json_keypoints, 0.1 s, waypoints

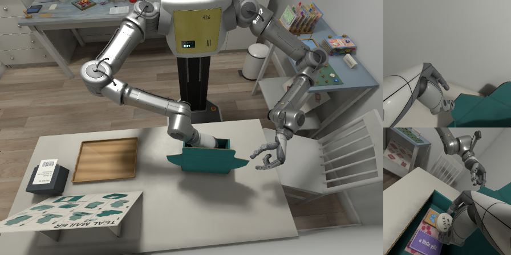R 627 -1 104, 1 2 -100, 20 98 2, 28, tips 13 19 134, 17 78 135, 7 49 68, -12 46 60. L 731 184 180, 17 -88 -44, -98 -20 1, 16, tips 15 -28 135, 17 -74 136, 7 -47 80, -11 -44 71. Base. Camera 963 -89 873, -51 3 -86, 8 100 -1
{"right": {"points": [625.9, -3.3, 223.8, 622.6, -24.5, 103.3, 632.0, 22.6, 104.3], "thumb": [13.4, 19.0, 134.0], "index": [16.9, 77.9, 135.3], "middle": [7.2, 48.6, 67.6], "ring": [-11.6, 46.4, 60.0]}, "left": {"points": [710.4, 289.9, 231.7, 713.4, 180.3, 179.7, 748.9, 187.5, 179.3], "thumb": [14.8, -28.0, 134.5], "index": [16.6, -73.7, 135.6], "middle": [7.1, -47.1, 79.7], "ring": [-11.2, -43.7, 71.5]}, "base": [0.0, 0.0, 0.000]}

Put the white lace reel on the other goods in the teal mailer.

{"right": {"points": [627.9, -4.8, 185.9, 625.9, -18.6, 65.6, 632.4, 13.9, 66.3], "thumb": [14.4, 33.2, 131.0], "index": [17.6, 65.0, 132.9], "middle": [7.2, 48.3, 68.2], "ring": [-11.6, 46.4, 59.9]}, "left": {"points": [711.1, 289.7, 231.9, 713.9, 180.2, 179.8, 748.2, 186.8, 179.6], "thumb": [15.4, -28.8, 133.6], "index": [16.4, -72.5, 135.6], "middle": [7.0, -46.5, 79.4]}, "base": [0.0, 0.0, 0.001]}
